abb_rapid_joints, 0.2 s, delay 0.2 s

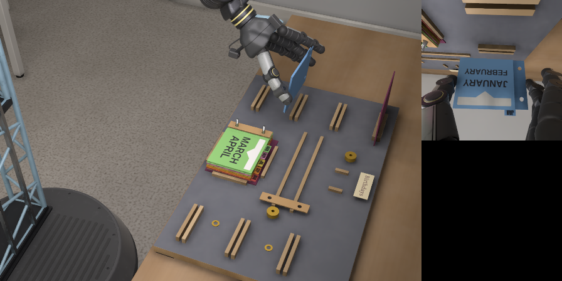R joints -67 88 -39 107 20 -26 -32, 721 225 122, 74 -14 -66, 16 99 -3, 146, tips 0 -86 176, 30 108 170, 0 84 178, -30 106 171. Torso joints 852. Camera 867 -978 1002, -21 71 -67, 96 28 -1
MoveAbsJ [-66.8,87.8,-39.3,106.8,20.0,-26.3,-31.6], vmax, fine, tool0;
g_MoveTo 146.3;
Set_thumb [0.0,-85.9,176.3];
Set_index [30.3,107.9,169.5];
Set_middle [0.0,83.6,178.4];
Set_ring [-30.3,106.4,170.7];
Set_torso [852.2];

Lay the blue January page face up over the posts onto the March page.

MoveAbsJ [-53.9,77.1,-31.7,105.5,5.6,-10.4,-34.9], vmax, fine, tool0;
g_MoveTo 131.5;
Set_thumb [0.0,-82.3,177.4];
Set_index [30.3,104.9,170.5];
Set_middle [0.0,76.7,180.4];
Set_ring [-30.3,105.9,171.1];
